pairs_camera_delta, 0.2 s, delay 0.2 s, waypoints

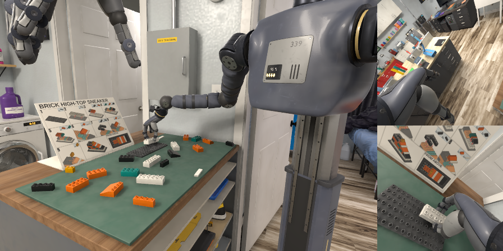R -204 72 1167, 4 99 14, -88 -3 47, 27, tips 15 25 124, 24 67 125, 6 68 125, -10 42 57, -22 42 52. L -125 -86 263, -2 98 21, 84 -10 54, 96, tips 15 12 123, 21 -106 124, 4 -106 125, -13 -107 122, -28 -104 102. Base. Camera 371, 2 -98 -21

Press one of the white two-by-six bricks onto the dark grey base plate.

R: position x=+0 y=+12 z=+0 rotation rx=+0.4 ry=+0.5 rz=+0.2 grip=-15 thumb thumb_x=+1 thumb_y=+11 thumb_z=-2 index index_x=-1 index_y=-6 index_z=-2 middle middle_x=+0 middle_y=-6 middle_z=-2 ring ring_x=+0 ring_y=+1 ring_z=-1 little little_x=+1 little_y=-1 little_z=+0 | L: position x=+0 y=+0 z=+0 | base forward=+0 left=+0 turn_left=+0.0
